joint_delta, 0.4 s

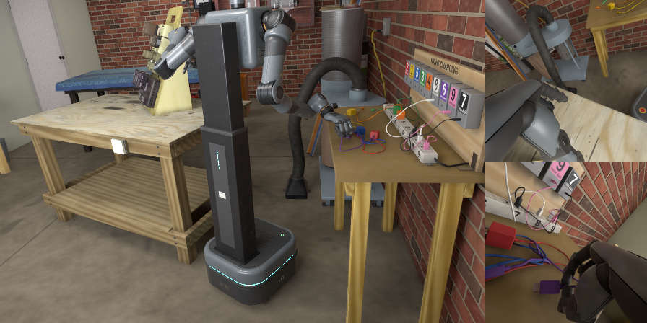R joints -36 12 -10 104 -46 -94 124, 207 -459 886, -7 -37 -93, -34 -86 37, 0, tips 17 36 108, 24 51 109, 6 44 68, -13 41 61. L joints -44 31 63 132 87 -101 -34, 181 521 1141, -21 -4 -98, -92 34 18, 71, tips 17 13 122, 29 -104 124, 6 -44 75, -13 -40 67. Torso joints 838. Base. Camera -1186 -1137 1438, 66 64 -39, 67 -74 -8

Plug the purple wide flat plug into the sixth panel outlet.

R553531507514499434365501t501504498i500496498m500500500r500500499 L500500499500500500501500t500500500i500498500m500500500r500500500 B500500500
